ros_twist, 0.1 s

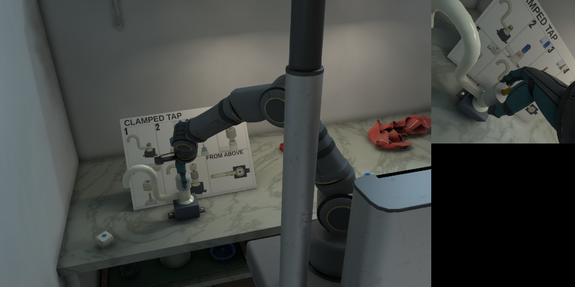R 427 311 129, -2 1 -100, 100 -3 -2, 52, tips 12 7 105, 20 71 105, 6 71 105. Base. Camera -541 378 742, 87 -16 -46, -20 -98 -6

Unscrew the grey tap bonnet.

twist: {linear: {x: -0.007, y: 0.002, z: -0.001}, angular: {x: -0.02, y: 0.07, z: -2.08}}
gripper: {position: 0.052}
thumb: {thumb_x: 0.000, thumb_y: 0.000, thumb_z: 0.000}
index: {index_x: 0.000, index_y: 0.000, index_z: 0.000}
middle: {middle_x: 0.000, middle_y: 0.000, middle_z: 0.000}
cmd_vel: {linear: {x: 0.000, y: 0.000}, angular: {z: 0.00}}
